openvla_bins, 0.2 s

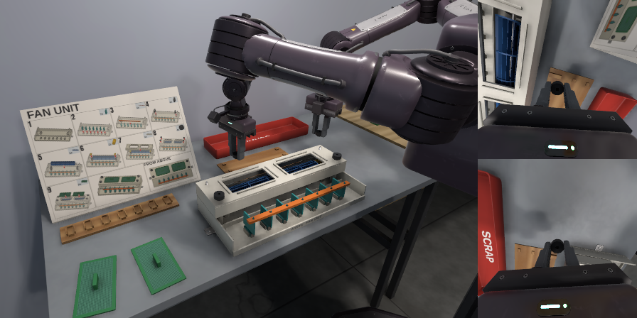R 275 -93 1093, -1 86 51, 73 35 -58, 25. L -6 -17 961, 0 86 51, -67 -38 64, 25. Base. Camera 569, 1 -86 -51

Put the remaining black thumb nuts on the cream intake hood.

122 131 94 129 69 94 0 116 131 106 127 64 92 1 128 128 128
